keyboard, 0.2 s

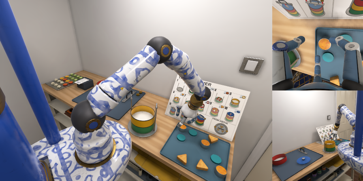R 282 574 635, -14 95 29, 39 32 -86, 71, tips 0 -46 147, 37 21 147, -36 21 147. Base. Camera 648, 0 50 87, 100 0 0

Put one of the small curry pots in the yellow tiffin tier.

> f3 x6 index -1 -2 0 middle 1 0 0
